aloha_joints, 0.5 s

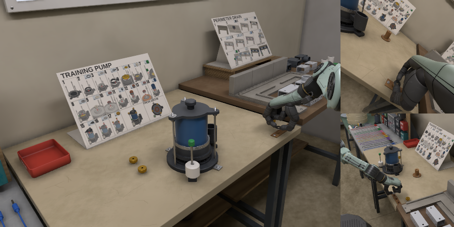R joints 53 9 75 37 -67 -71, 473 -313 24, 4 0 -100, 99 14 4, 6, tips 22 37 129, 24 72 130, 8 52 80, -13 49 72. Torso joints 820. Base. Camera -97 508 516, 78 -48 -40, -54 -84 -6
[0.923, 0.164, 1.307, 0.645, -1.176, -1.233, 0.06, 0.022, 0.037, 0.129, 0.024, 0.072, 0.130, 0.008, 0.052, 0.080, -0.013, 0.049, 0.072, 0.820, 0.000, 0.000, 0.000]

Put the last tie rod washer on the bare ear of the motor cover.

[0.917, 0.149, 1.354, 0.633, -1.195, -1.192, 0.00, 0.022, 0.040, 0.128, 0.025, 0.069, 0.129, 0.008, 0.053, 0.080, -0.013, 0.050, 0.071, 0.820, 0.000, 0.000, 0.000]
